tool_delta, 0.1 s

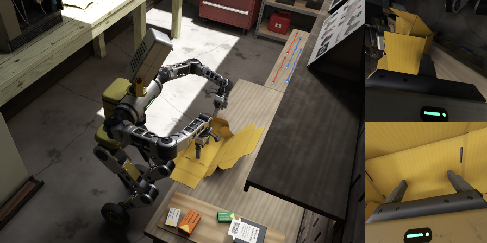R 174 1332 1170, 5 100 -2, -44 0 -90, 104. L 238 1289 1360, -33 61 -72, 25 79 56, 0. Base. Camera 1347, 4 70 72, 100 -5 0

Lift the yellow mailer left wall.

R498500510500500499500 L482501458484503502501 B500500500
